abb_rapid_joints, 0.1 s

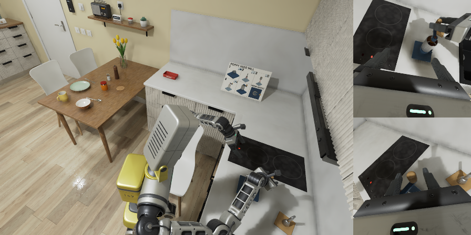R joints 74 -7 -60 59 -145 55 30, 645 153 184, 69 47 -55, 53 -84 -5, 55. L joints 53 68 -27 122 -110 80 27, 484 288 235, 69 -19 -70, -26 -96 0, 110. Torso joints 440. Base. Camera 143 -414 1058, -6 74 -68, 99 13 6
T_ROB_R: MoveAbsJ [74.0,-7.3,-59.6,58.6,-144.6,55.1,29.9], vmax, fine, tool0;
T_ROB_R: g_MoveTo 54.6;
T_ROB_L: MoveAbsJ [52.6,68.3,-27.2,121.7,-109.6,79.6,27.3], vmax, fine, tool0;
T_ROB_L: g_MoveTo 110.0;
Set_torso [439.8];
Set_base [0.0,0.0,0.0];

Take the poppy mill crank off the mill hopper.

T_ROB_R: g_MoveTo 14.6;
Set_base [-0.2,0.0,0.0];
